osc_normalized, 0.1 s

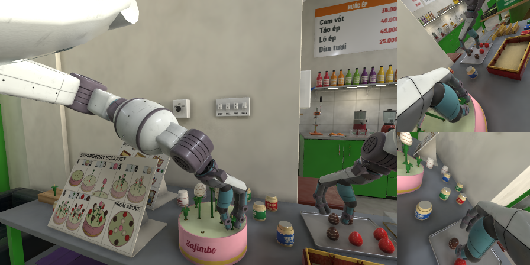R 742 -471 93, 1 0 -100, 79 62 1, 44, tips 21 25 153, 33 90 154, 9 90 155. L 553 -180 111, 3 0 -100, -87 50 -2, 3, tips 22 -45 152, 34 -68 154, 8 -69 154. Base. Camera 34 -296 417, 92 37 -9, 37 -93 -2

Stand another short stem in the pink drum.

[0.000, 0.000, 0.000, 0.000, 0.000, 0.000, 0.26, 0.000, 0.000, 0.000, 0.000, 0.000, 0.000, 0.000, 0.000, 0.000, -0.001, 0.000, 0.030, 0.000, 0.000, 0.000, 0.81, 0.000, 0.032, 0.000, 0.003, -0.034, 0.000, 0.000, -0.032, -0.001, 0.000, 0.000, 0.000]
